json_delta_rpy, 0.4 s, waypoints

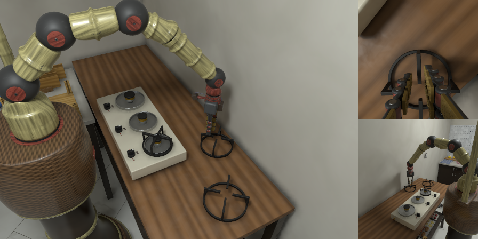R 727 16 102, -2 0 -100, 55 83 -1, 21. Base. Camera 339 -890 1008, 20 73 -66, 96 -27 -1

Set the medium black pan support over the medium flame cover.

{"arm": {"position": {"x": 3.0, "y": 0.4, "z": -29.4}, "rotation": {"roll": 0.0, "pitch": -0.7, "yaw": 0.0}}, "base": {"forward": -0.1, "left": 0.0, "turn_left": 0.0}}
